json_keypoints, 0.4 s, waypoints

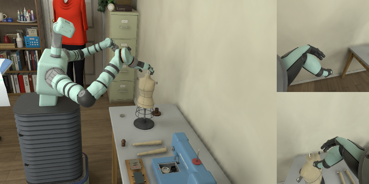R 582 -311 391, 37 59 -72, 86 -51 2, 46, tips 13 10 105, 18 69 105, 3 69 105. L 577 373 242, 12 -66 -75, -98 -18 0, 44, tips 13 -11 104, 18 -67 106, 3 -68 106. Base. Camera 230 -1526 860, 22 87 -43, 97 -22 6
{"right": {"points": [537.7, -381.7, 476.9, 553.2, -294.0, 389.9, 610.0, -327.5, 391.4], "thumb": [12.7, 10.2, 104.7], "index": [17.7, 68.7, 105.2], "middle": [3.2, 68.8, 105.0]}, "left": {"points": [562.5, 451.3, 331.2, 545.5, 366.8, 241.9, 608.2, 378.3, 241.8], "thumb": [12.6, -11.0, 104.2], "index": [17.7, -67.2, 105.6], "middle": [3.2, -67.6, 105.5]}, "base": [0.0, 0.0, 0.000]}

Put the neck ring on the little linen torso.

{"right": {"points": [534.4, -381.8, 578.5, 549.9, -294.2, 491.5, 606.8, -327.7, 492.9], "thumb": [12.7, 10.3, 104.7], "index": [17.7, 69.2, 105.1], "middle": [3.6, 69.6, 104.8]}, "left": {"points": [560.4, 451.8, 431.9, 543.7, 367.4, 342.3, 606.9, 378.9, 342.7], "thumb": [12.9, -11.2, 105.0], "middle": [3.3, -67.7, 105.6]}, "base": [0.0, 0.1, 0.000]}
